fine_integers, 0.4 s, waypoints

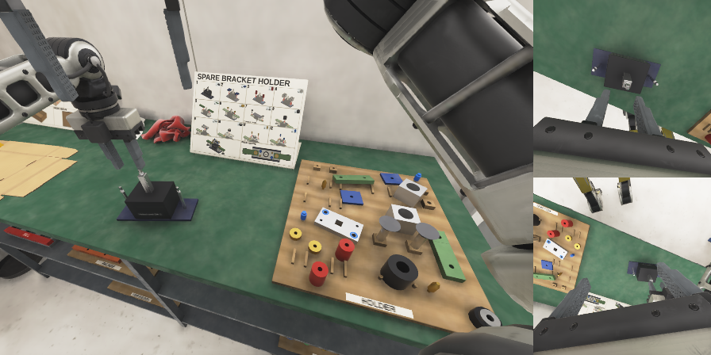R 403 32 1190, 0 0 -100, 0 100 0, 110. L 586 137 978, -1 0 -100, -35 -94 0, 40. Base. Head -20 40. Camera 120 -30 1256, 72 -26 -65, -34 -94 0
40262,3167,119022,4,31410,-2,11000,58599,13666,97832,-30903,5581,130,4002,0,0,0,-3497,7012

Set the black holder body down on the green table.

40241,3222,119025,4,31413,2,11000,59569,12945,97912,-30901,5632,-13,4002,-1,1,2,-3494,7011
